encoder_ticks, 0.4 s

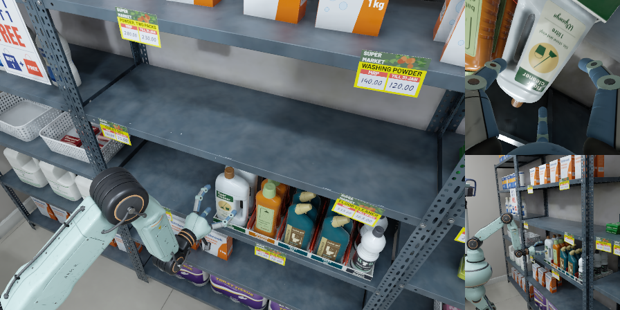R joints 25 47 124 -17 -85 -85, 583 -205 144, 99 -15 -2, 15 99 3, 125, tips 0 -70 147, 61 35 146, -61 36 146. Torso joints 313. Base. Camera -57 -557 1071, 66 30 -69, 41 -91 0
2337,2579,3457,1855,1083,1085,125,0,-70,147,61,35,146,-61,36,146,313,0,0,2048

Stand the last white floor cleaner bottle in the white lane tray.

2391,2567,3578,1801,979,1053,125,0,-71,147,61,36,146,-61,36,146,313,0,0,2048
